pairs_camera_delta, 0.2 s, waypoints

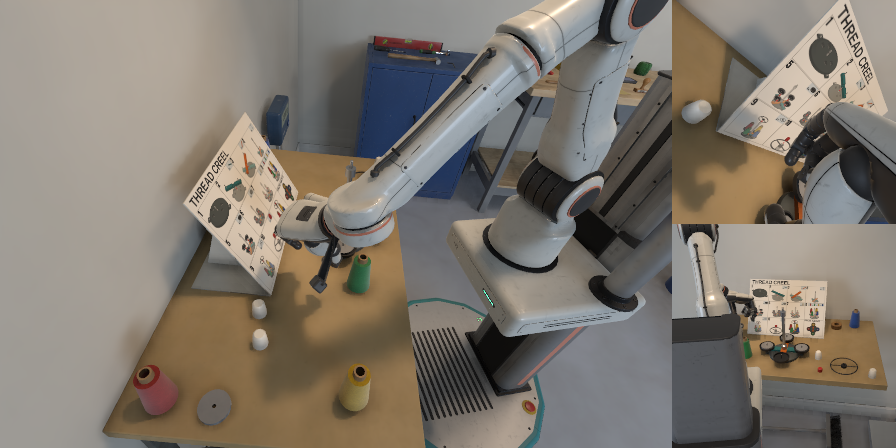R -54 66 740, 13 47 87, -85 -41 34, 35, tips 21 27 163, 22 105 165, 9 62 105, -14 57 93, -31 55 84. Base. Camera 666, 8 -74 -66

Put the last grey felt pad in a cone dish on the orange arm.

position x=-32 y=+39 z=-36 rotation rx=-4.2 ry=+2.7 rz=+5.9 grip=+1 thumb thumb_x=+0 thumb_y=+0 thumb_z=+0 index index_x=+0 index_y=+0 index_z=+0 middle middle_x=+0 middle_y=+0 middle_z=+0 ring ring_x=+0 ring_y=+0 ring_z=+0 little little_x=+1 little_y=+0 little_z=+0 | base forward=+0 left=+0 turn_left=+0.0
